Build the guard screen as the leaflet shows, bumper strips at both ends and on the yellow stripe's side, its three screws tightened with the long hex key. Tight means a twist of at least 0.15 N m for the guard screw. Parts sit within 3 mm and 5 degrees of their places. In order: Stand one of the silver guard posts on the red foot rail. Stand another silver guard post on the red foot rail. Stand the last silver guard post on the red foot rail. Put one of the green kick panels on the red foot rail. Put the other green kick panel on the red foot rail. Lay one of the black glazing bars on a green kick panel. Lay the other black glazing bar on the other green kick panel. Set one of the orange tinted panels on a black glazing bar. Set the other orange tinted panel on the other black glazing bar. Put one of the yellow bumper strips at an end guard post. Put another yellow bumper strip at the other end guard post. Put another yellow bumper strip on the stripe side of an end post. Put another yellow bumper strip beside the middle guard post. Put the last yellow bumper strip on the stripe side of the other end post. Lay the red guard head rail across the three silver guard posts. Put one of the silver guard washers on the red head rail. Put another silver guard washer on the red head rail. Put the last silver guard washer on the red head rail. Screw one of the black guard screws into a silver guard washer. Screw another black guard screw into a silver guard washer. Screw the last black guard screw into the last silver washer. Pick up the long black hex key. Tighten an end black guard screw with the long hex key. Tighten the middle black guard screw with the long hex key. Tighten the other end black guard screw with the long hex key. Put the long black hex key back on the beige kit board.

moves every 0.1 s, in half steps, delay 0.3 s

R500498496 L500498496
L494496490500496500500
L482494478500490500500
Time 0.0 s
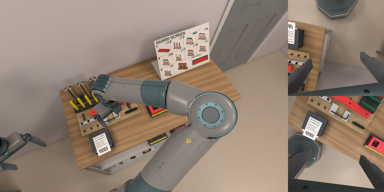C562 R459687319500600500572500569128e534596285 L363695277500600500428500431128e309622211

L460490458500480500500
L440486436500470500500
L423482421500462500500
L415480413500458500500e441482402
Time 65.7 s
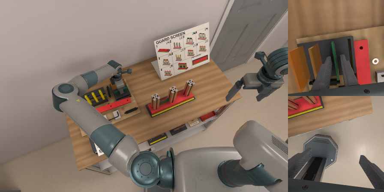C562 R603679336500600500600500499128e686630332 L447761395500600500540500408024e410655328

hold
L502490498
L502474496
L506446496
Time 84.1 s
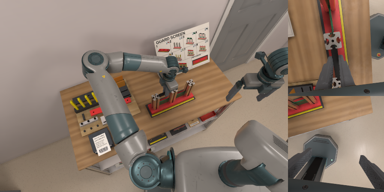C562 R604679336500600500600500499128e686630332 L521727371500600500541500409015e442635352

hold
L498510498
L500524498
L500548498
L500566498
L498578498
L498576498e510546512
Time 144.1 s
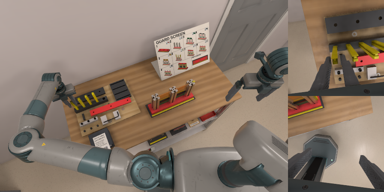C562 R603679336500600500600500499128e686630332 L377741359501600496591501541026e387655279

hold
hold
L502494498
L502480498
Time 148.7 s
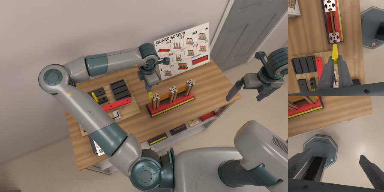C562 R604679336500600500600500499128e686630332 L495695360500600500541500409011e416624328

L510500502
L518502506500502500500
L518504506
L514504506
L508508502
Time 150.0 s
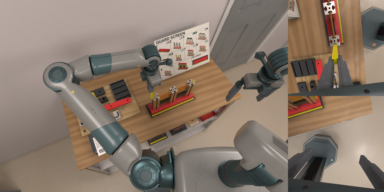C562 R604679336500600500600500499128e686630332 L498699361500600500540500408011e418626331

L500530498
L500560498
L500582498
L500598498e504550520
L502604498e506550520
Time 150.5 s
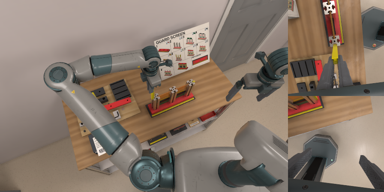C562 R604679336500600500600500499128e686630332 L498701361500600500540500408011e418627331

L502602498
L502594498
L502570498
L502546498
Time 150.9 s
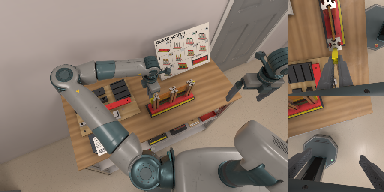C562 R604679336500600500600500499128e686630332 L497718361499600499540500408011e419635335

L500530498
L500526498
L498520498
hold
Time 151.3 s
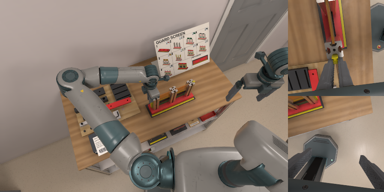C562 R604679336500600500600500499128e686630332 L498730361500600500540500408011e419642337

hold
hold
L498502496500500502515
hold
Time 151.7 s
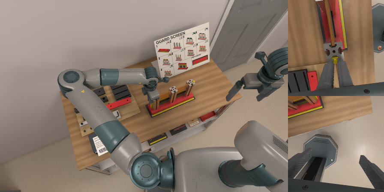C562 R604679336500600500600500499128e686630332 L498734361500600500540500408011e419644337

hold
L500498498
L500488498
L500474498
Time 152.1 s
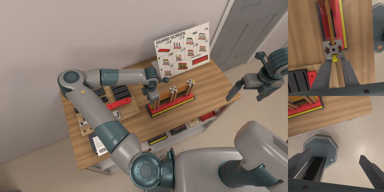C562 R604679336500600500600500499128e686630332 L498734361500600500540500408026e419645337

L498446498500498500500e498468492
L494414498500496500500e496448484
L474402498500488500500
L442414496500476500500
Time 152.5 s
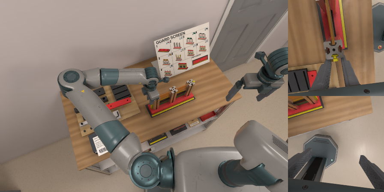C562 R604679336500600500600500499128e686630332 L498733361500600500540500408026e419644337

L414446497498466500500
L398478499498460500500
L394502499500458500500
L394512501500456502500e446520426
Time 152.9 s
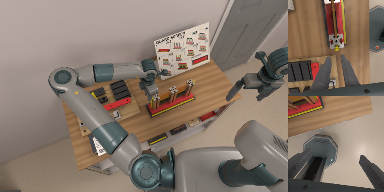C562 R604679336500600500600500499128e686630332 L493718361500600500546500411026e415635331

L394514499500456502500
L394512499500456502500
L394514499500456502500
L394514499500456502500
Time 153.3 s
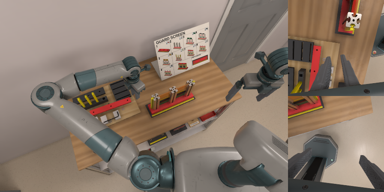C562 R603679336500600500600500499128e686630332 L474716361500600500568499426026e403639316

L394514499500456502500
L394514499500456502500
L396514499500456502500e478516442
L394514499500456502500
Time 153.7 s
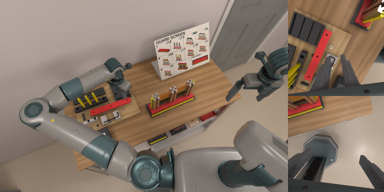C562 R603679336500600500600500499128e686630332 L455719362500600499585499448026e395644302

L396512499502456502500
L394514499502456502500
L396514499500456502500
L394514499500458502500
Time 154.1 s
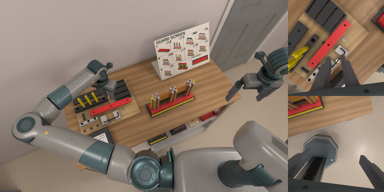C562 R603679336500600500600500499128e686630332 L436722362500600499596499473026e390648291

L396512499500458502500
L396512499502456502500
L396512499500456502500
L396514499500456502500
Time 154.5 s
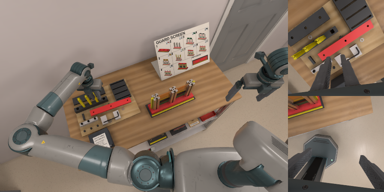C562 R603679336500600500600500499128e686630332 L416724362501600499600499501026e388652283

L410514499500462502500
L434514498502472502500
L462510498502484502500
hold
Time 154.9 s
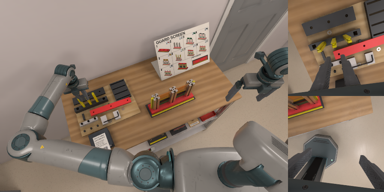C562 R603679336500600500600500499128e686630332 L397727363501600499596500528026e387654279

hold
L502496498500500502500
hold
hold
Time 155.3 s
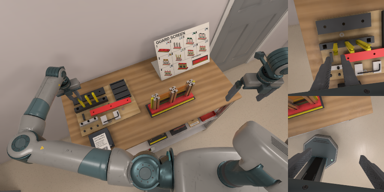C562 R603679336500600500600500499128e686631332 L388730363501600500591500540026e386655278

L502512502498500500500e504494514
L502530504e504494522
L502546504e504496522
L504554498
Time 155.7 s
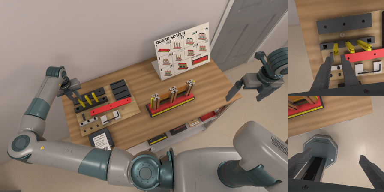C562 R603679336500600500600500499128e686631332 L388730363500600499591500541026e386655278

L502542496
L502526496
hold
L502502498500500500500
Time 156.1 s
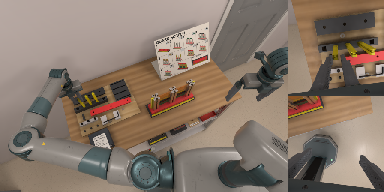C562 R603679336500600500600500499128e686630332 L388737364500600498591501541026e387654280

hold
L502498498500500500474
hold
hold
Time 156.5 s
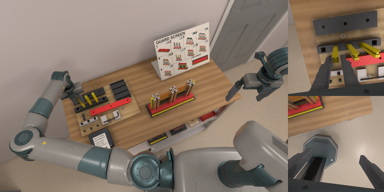C562 R603679336500600500600500499128e686630332 L388741363500600498591501541026e387655281

hold
L502494498
L502480498
L502460498
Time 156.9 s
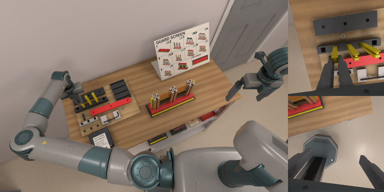C562 R603679336500600500600500499128e686630332 L388741363500600498591500540011e387655281

L502426498
L502396498
L502376498
L504370498
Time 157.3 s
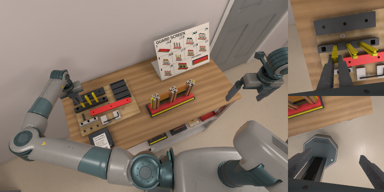C562 R603679336500600500600500499128e686630332 L388737363500600498591500540011e387655280

L516370496
L534376496
L566402494e506470516
L596430491
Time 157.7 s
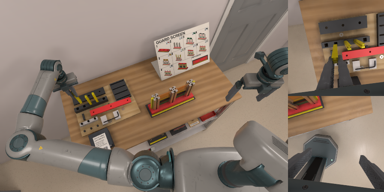C562 R603679336500600500600500499128e686630332 L388715363500600499591500541011e387652279

L620458489
L630478487
L634490487
L634492487500500498500
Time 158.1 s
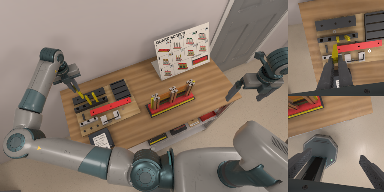C562 R603679336500600500600500499128e686630332 L400699363499600499591501541011e387648280

L634492487
L634492487e516470548
L636492487e522462558
L636492489500500498500e526460564
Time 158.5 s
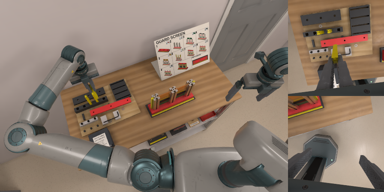C562 R603679336500600500600500499128e686630332 L423697361499600499591501541011e388645284

L636492489e532460572
L636494487e537462576
L636494487e545456582
L636494487e553454586
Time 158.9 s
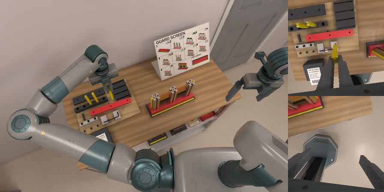C562 R603679336500600500600500499128e686630332 L447695359499600499591501541011e392639294

L636492489e561452590
L636492487e571454592
L636492487e579452591
L636492487502500498500
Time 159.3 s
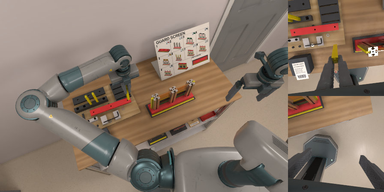C562 R603679336500600500600500499128e686630332 L471694357499600499591501541011e400631308

L634492489
L624496487
L594508489
L558518494
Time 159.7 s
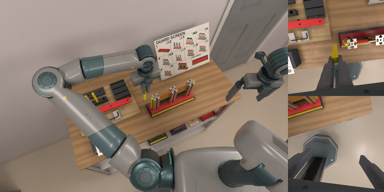C562 R604679336500600500600500499128e686630332 L494693355499600500591501541011e413622324

L526518496
hold
hold
hold
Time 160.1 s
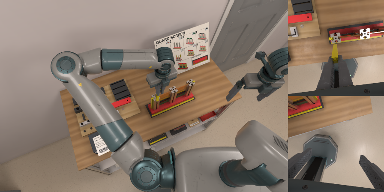C562 R604679336500600500600500499128e686630332 L510695354499600500591501541011e427618335

hold
L498500506
L496502514
L494504516
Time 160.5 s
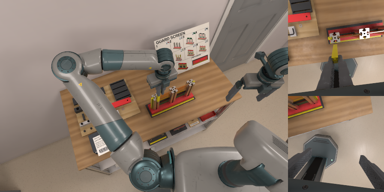C562 R604679336500600500600500499128e686630332 L510695354500600500591500541011e428618336

L496506510
L498508504
L500510500502502500500
L500510498
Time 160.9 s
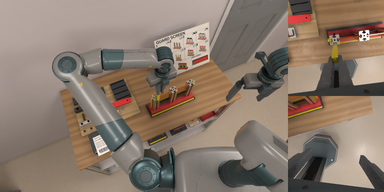C562 R604679336500600500600500499128e686630332 L510696356500600500591500541011e428619337

L500510496
hold
L500502498
Le500496500
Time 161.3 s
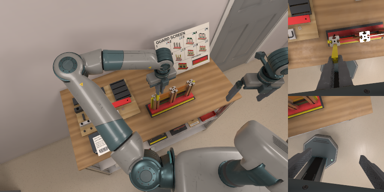C562 R604679336500600500600500499128e686630332 L510698356500600500592500540011e428620337

hold
hold
L500512498
L500530498
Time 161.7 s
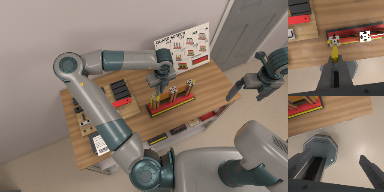C562 R604679336500600500600500499128e686630332 L510699356500600500592500540011e427621337

L498560498
L498584498
L500598498e504556524
L500604498e504558524
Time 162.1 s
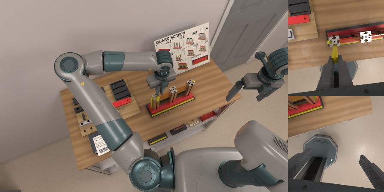C562 R604679336500600500600500499128e686630332 L510702356500600500592500540011e428621338

L500600498e504558522
L500594498e508558522
L498570498e502542514
L500546498
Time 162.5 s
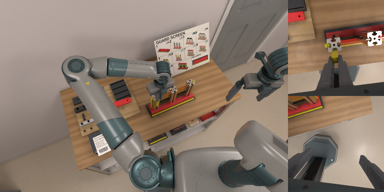C562 R604679336500600500600500499128e686630332 L510720356500600500592500540011e428631342

L500526498
L500516498
L500508498
hold
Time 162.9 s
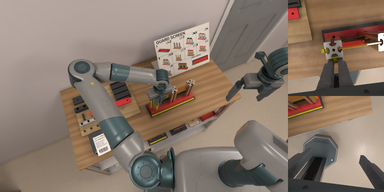C562 R604679336500600500600500499128e686630332 L509732356500600500592500540011e429639345

L500500498500500500500
hold
hold
L500498498500500500515
hold
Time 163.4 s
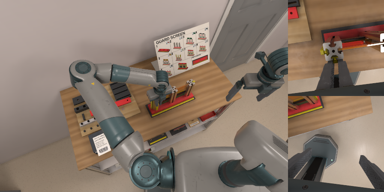C562 R604679336500600500600500499128e686630332 L509734356500600500592500540011e430640345

hold
hold
L500496498
L500484498
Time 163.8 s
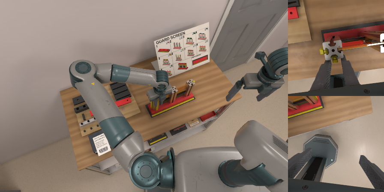C562 R604679336500600500600500499128e686630332 L510734357500600500592500540026e430641345

L498464498
L498432496
L494404498
L472396500e470442460
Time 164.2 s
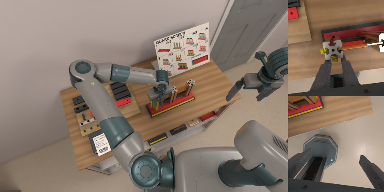C562 R604679336500600500600500499128e686630332 L510733357500600500592500540026e430640345

L444406502e450454442
L412442505e426482426
L390480509
L376506509
